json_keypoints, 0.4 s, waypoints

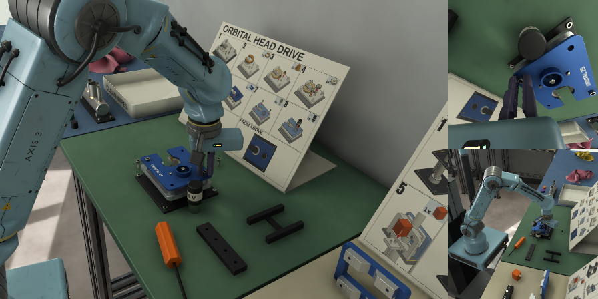R 482 191 67, 1 0 -100, -96 27 -1, 8. Base. Camera 221 -458 542, 36 77 -52, 92 -40 5
{"arm": {"points": [480.4, 191.2, 187.1, 495.5, 186.8, 67.3, 468.2, 194.5, 66.9]}, "base": [0.0, 0.0, 0.000]}

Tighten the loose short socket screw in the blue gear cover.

{"arm": {"points": [483.9, 194.6, 187.0, 488.7, 184.1, 67.1, 480.6, 202.9, 66.9]}, "base": [0.0, -0.1, 0.000]}
